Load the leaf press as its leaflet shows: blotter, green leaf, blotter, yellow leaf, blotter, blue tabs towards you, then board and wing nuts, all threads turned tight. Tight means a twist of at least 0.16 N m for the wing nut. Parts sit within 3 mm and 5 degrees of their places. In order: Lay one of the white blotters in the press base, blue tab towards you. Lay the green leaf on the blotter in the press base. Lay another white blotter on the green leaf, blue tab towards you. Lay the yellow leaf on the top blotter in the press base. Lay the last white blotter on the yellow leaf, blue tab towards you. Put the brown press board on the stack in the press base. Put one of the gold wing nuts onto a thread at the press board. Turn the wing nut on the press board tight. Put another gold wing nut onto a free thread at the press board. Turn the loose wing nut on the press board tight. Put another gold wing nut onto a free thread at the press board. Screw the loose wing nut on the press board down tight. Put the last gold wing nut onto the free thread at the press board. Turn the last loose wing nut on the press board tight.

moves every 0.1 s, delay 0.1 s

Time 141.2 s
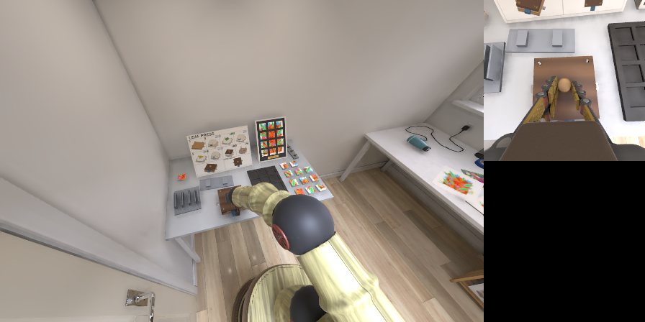C547 R491718376487585550597501524030e533581280

hold
hold
R501498498
hold
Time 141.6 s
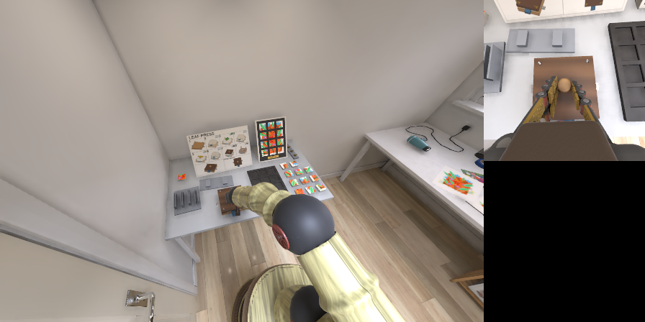C547 R491718375487586550597501524030e534581279

hold
R501499499500499500512
hold
hold
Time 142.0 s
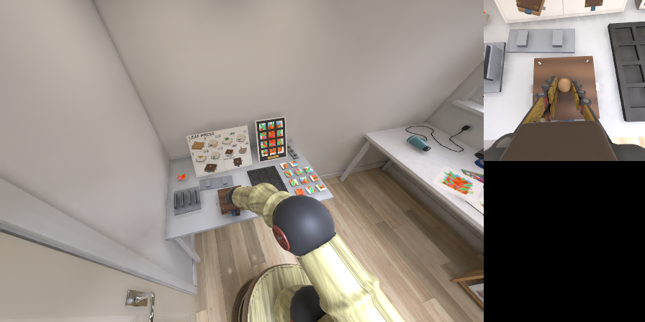C547 R491718375486586550597501525030e534581279

R501498498500500499500
hold
hold
hold
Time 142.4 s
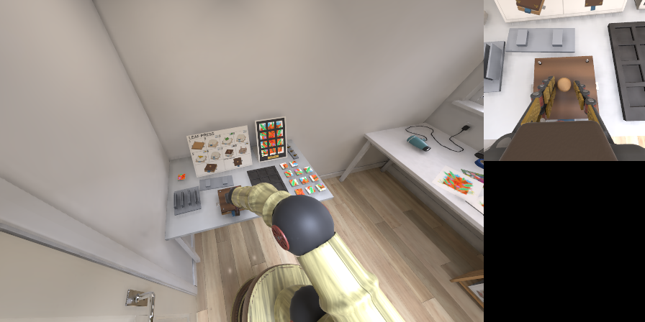C547 R491718375487586550597500525042e533581279

hold
R501496499
R501493499
R501484499
R501472499
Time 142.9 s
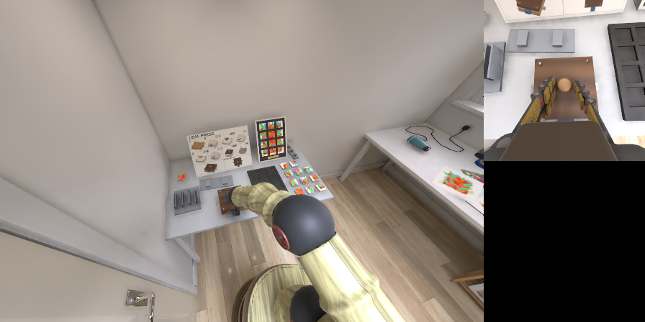C547 R491717375487586550597500525042e533580279

R501459500501500501500
R501451500
R501454500
R500467500499500499500
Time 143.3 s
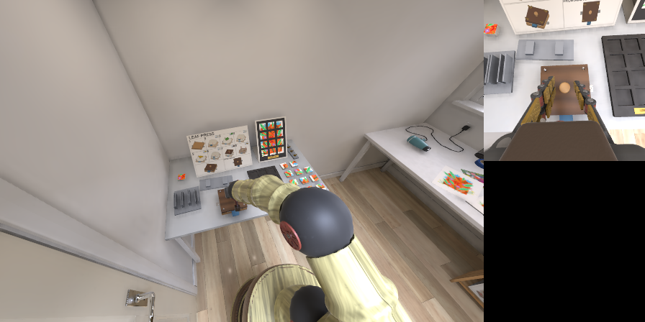C547 R491702375486585551597501525042e535568276

R500482500
R500492500499500500500
hold
hold
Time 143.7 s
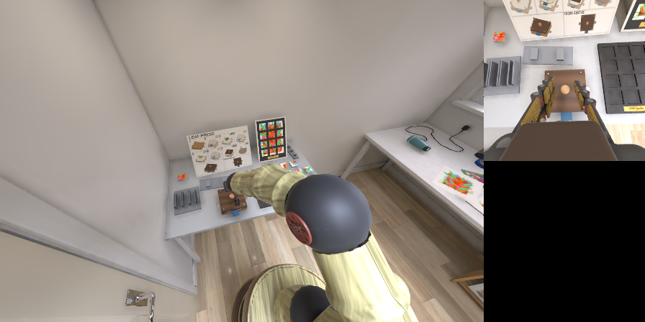C547 R491693376487586550597500525042e535560276

hold
hold
hold
R501498499 B503497500
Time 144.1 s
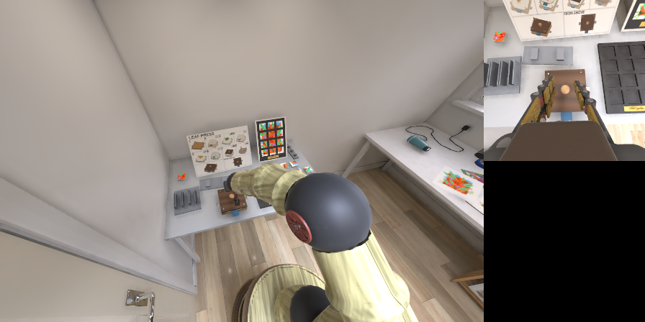C547 R491693376487586550597500525042e535560276

B509492500
B515485500
B521479500
B527474500
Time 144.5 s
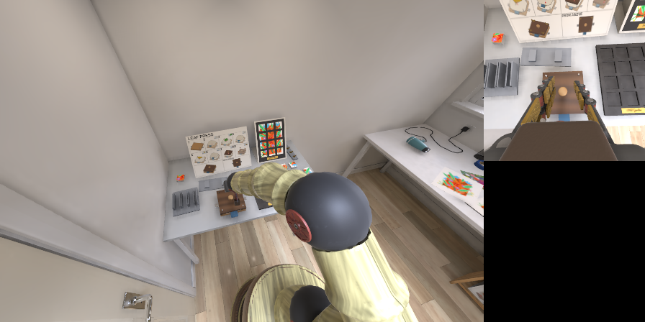C547 R492693376487586550597500525042e536560278

B532469500
B536465500
B540462500
B542459500
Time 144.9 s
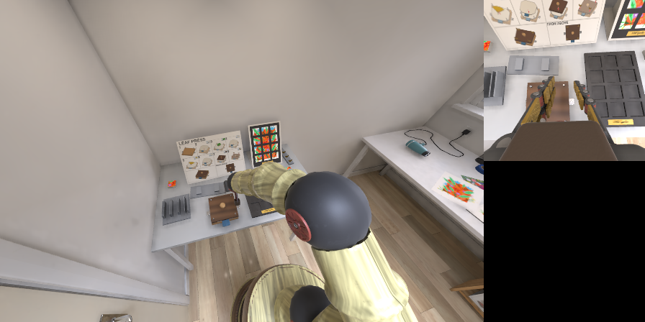C547 R491693376487586550597500525042e536560277

B544457500
B545457500
B544457500
B543458501
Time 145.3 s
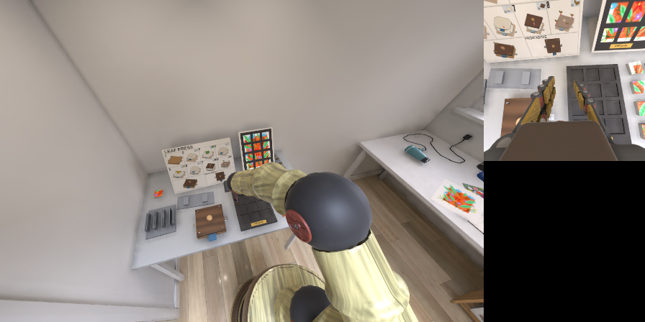C547 R491693376487586550597501525042e535560276

B541461501
B537464500
B533468500
B528472500
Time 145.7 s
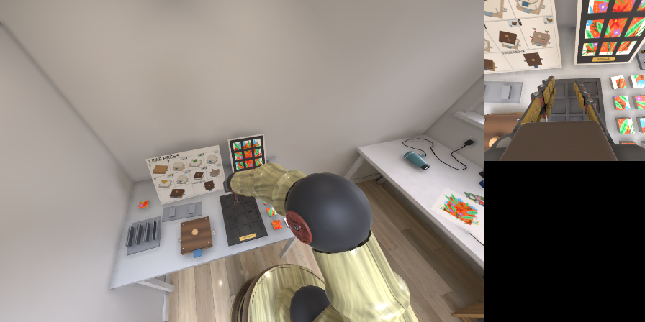C547 R490693375487586549597501525042e535560275

B523478500
B517483500
B511489500
hold
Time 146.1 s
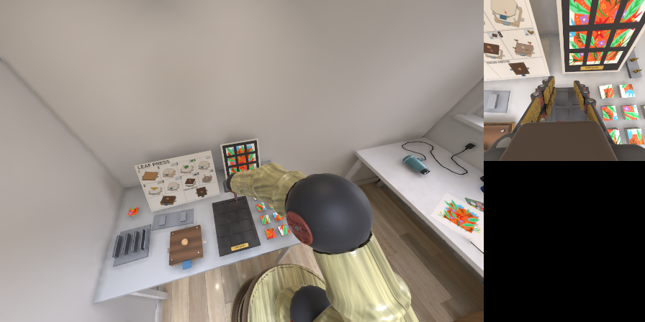C547 R490693375487586549597501525042e534560275

hold
hold
hold
hold
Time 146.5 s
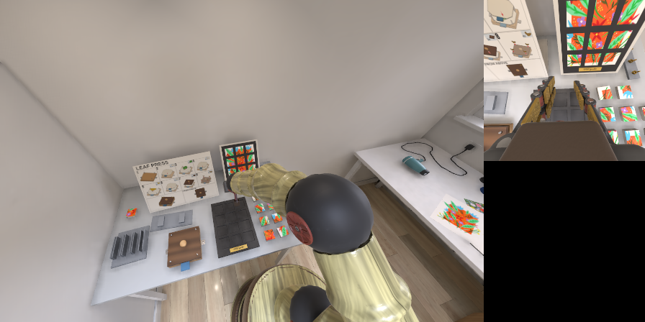C547 R490693375487586550597500525042e535560276

hold
hold
hold
R509501500498505501482
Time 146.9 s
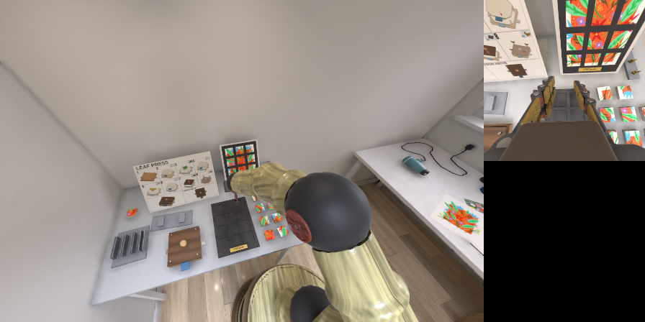C547 R491693375487586549597501525042e535560276

R519505503494513503500
R537510507489524506500
R552513511484535508500
R563515516481542509500
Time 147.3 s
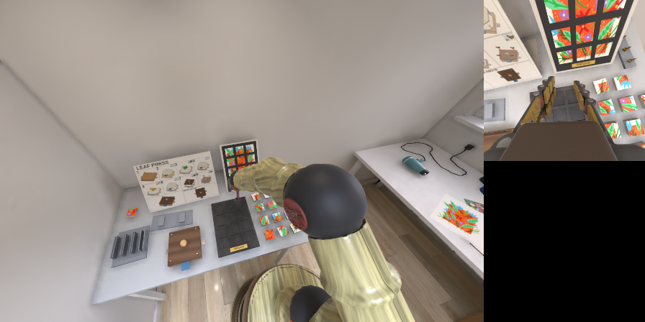C547 R499696377492589544600506506040e535558282

R566515520480546509500
R564517525480547507500
R560519531481545505500
R556523536484538503500
